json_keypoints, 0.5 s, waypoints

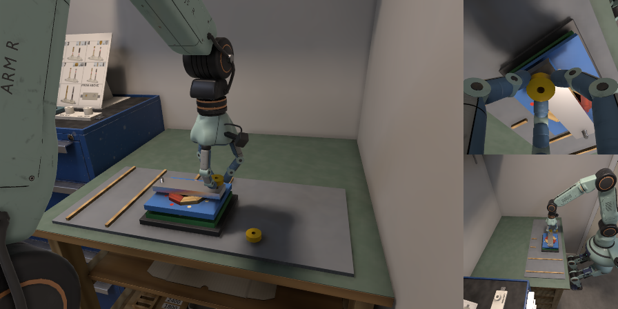R 396 -54 109, 0 1 -100, -42 91 1, 26, tips 0 -21 146, 18 10 145, -18 11 145. Base. Camera -138 -256 417, 87 27 -41, 28 -96 -4
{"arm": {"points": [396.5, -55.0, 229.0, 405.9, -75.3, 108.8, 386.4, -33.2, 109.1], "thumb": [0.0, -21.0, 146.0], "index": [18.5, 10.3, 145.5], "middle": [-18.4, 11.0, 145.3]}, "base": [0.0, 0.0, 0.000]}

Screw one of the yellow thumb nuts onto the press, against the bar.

{"arm": {"points": [397.7, -54.5, 224.7, 386.5, -66.4, 104.8, 407.6, -43.4, 104.6], "thumb": [0.0, -10.8, 142.1], "index": [6.8, 2.9, 139.7], "middle": [-6.8, 3.0, 139.6]}, "base": [0.2, 0.0, 0.000]}
